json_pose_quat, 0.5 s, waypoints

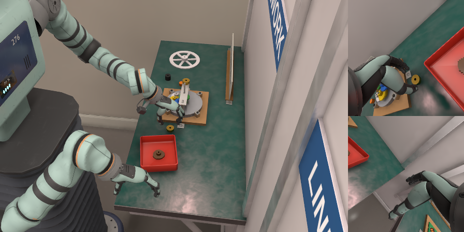R 408 -115 163, 0 0 -100, 96 26 0, 81, tips 13 -10 103, 18 89 104, 3 90 105. L 405 257 47, 0 0 -100, -94 -35 0, 44, tips 14 -11 104, 20 -68 105, 6 -67 105. Base. Camera 614 -592 928, -16 70 -70, 97 23 1
{"right": {"position": [0.408, -0.115, 0.163], "rotation": [0.002, 0.606, 0.795, 0.000], "gripper": 0.081, "thumb": [0.013, -0.010, 0.103], "index": [0.018, 0.089, 0.104], "middle": [0.003, 0.090, 0.105]}, "left": {"position": [0.405, 0.257, 0.047], "rotation": [0.001, -0.823, 0.569, 0.001], "gripper": 0.044, "thumb": [0.014, -0.011, 0.104], "index": [0.020, -0.068, 0.105], "middle": [0.006, -0.067, 0.105]}, "base": [0.000, 0.000, 0.000]}

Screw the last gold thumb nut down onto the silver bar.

{"left": {"position": [0.405, 0.257, 0.020], "gripper": 0.029, "thumb": [0.013, -0.018, 0.104], "index": [0.020, -0.058, 0.105], "middle": [0.006, -0.060, 0.105]}}
